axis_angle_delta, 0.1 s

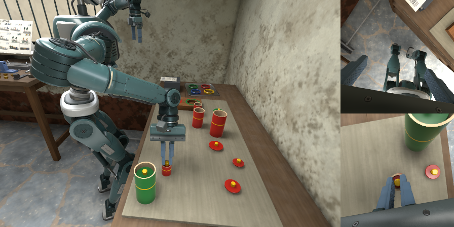R 174 -586 891, -16 -35 -92, -91 42 0, 12. L 313 163 1160, 0 0 -100, 0 -100 0, 110. Base. Camera -18 -962 1321, 40 76 -51, 90 -44 4

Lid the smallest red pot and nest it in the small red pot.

right position: 0.0 0.0 0.0; gripper: 2.2
left position: 0.0 0.0 0.0
base: 0.0 0.0 0.0
